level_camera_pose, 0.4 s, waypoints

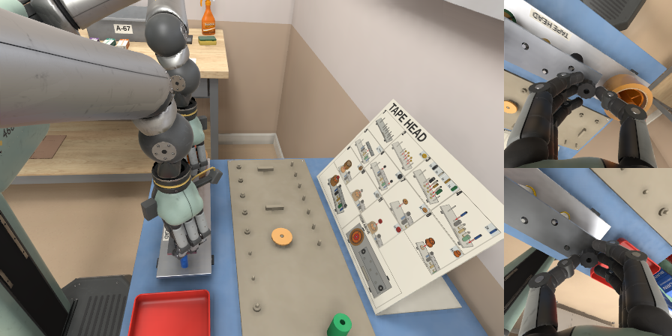R -104 482 367, 1 100 0, 72 -1 -69, 25, tips 0 -21 145, 23 15 145, 0 22 147, -23 16 145. L -128 481 580, -1 100 -2, -55 1 84, 25, tips 0 20 144, 23 -15 145, 0 -23 147, -23 -14 145. Base. Camera 583, 4 63 78, 100 -7 0
R474621342501600500572499431025t500500500i500500500m500500500r500500500 L468620395499600498445501584025t500500500i500500500m500500500r500500500 B500500500

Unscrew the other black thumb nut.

R474620342500600500599500487009t500510497i500498500m500489497r500498500 L468620395499600498407500536010t500494498i500499500m500508498r500499500
